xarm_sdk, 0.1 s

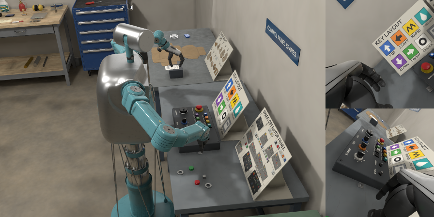R 377 -224 121, 0 1 -100, 40 92 1, 14, tips 15 27 125, 15 68 125, 7 44 74. L 309 424 318, 0 0 -100, -100 -1 0, 38, tips 15 -20 124, 24 -73 126, 6 -74 125. Base. Camera 124 -1700 1304, 3 85 -53, 100 -7 -6
right.set_servo_cartesian([376.5, -224.2, 120.7, 179.4, -0.1, 156.6])
right.set_gripper_position(122)
right.move_thumb(14.6, 26.8, 124.5)
right.move_index(15.5, 67.6, 125.5)
right.move_middle(6.5, 43.5, 73.8)
left.set_servo_cartesian([308.6, 424.3, 318.0, -179.7, -0.2, -89.6])
left.set_gripper_position(338)
left.move_thumb(14.6, -20.3, 124.3)
left.move_index(23.9, -73.1, 125.6)
left.move_middle(6.5, -73.8, 125.1)
base.move(0.0, 0.0, 0.0)

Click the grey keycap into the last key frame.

right.set_servo_cartesian([372.2, -261.2, 100.5, 179.9, 0.1, 163.9])
right.set_gripper_position(120)
right.move_thumb(14.7, 27.3, 124.6)
right.move_index(15.4, 67.3, 125.4)
right.move_middle(6.5, 43.7, 73.5)
left.set_servo_cartesian([308.6, 424.2, 317.9, -179.8, -0.1, -89.6])
left.set_gripper_position(341)
left.move_thumb(14.8, -20.3, 124.3)
left.move_index(24.0, -73.1, 125.7)
left.move_middle(6.1, -74.5, 125.1)
base.move(0.1, -0.1, 0.0)
